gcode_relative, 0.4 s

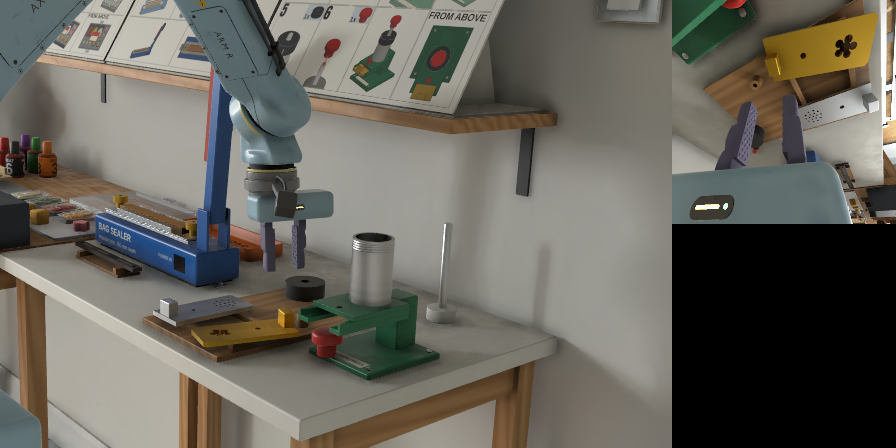R 584 86 104, -1 -9 -100, -96 27 -2, 29. Base. Camera -140 -811 425, 66 72 -23, 74 -67 5

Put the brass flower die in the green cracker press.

G91 G1 X0.9 Y-0.2 Z-9.7 A0.0 B0.2 C0.7 S28.5
